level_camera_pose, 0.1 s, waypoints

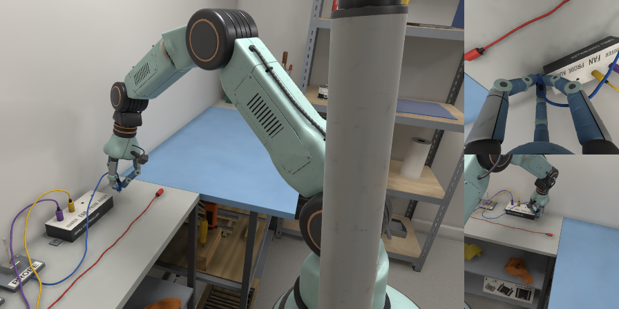R -290 480 790, -18 98 -7, -92 -19 -35, 8, tips 0 -16 146, 9 5 147, -8 4 147. Base. Camera 556, 3 42 91, 100 -7 0
R428620448482598493408481465008t500500500i500500500m500500500 B500500500

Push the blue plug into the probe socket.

R424615445481598498403481488016t500522488i473483479m528486478
